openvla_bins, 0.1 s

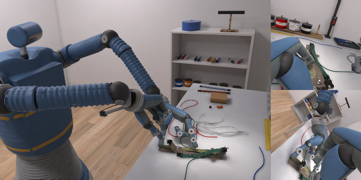R 112 176 1061, 52 81 26, 33 -48 81, 16, tips 26 45 198, 28 106 200, 11 69 119, -18 65 106. L 209 254 1162, -7 92 -39, -97 4 25, 96, tips 26 9 197, 27 -154 201, 11 -70 120, -18 -65 106. Camera 729, -4 -92 -39

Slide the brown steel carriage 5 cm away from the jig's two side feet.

135 133 137 127 129 127 22 128 128 128 129 126 128 128 128 128 128 128 128 128 128 128 128 128 128 159 128 128 128 128 128 128 128 128 128 128 128 128
